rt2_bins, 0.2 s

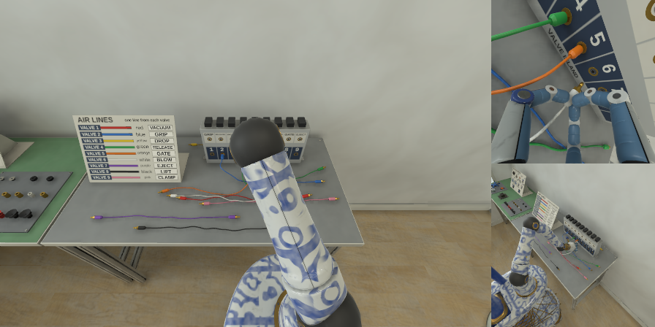R 623 57 912, 76 2 -65, 34 -87 37, 7, tips 0 -15 133, 6 4 129, -10 8 132. Base. Head 0 48. Camera 19 151 1595, 67 0 -74, 0 -100 0

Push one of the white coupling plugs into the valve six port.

0 130 128 128 128 128 128 255 128 128 128 128 128 128 128 128 127 128 128 128 128 128
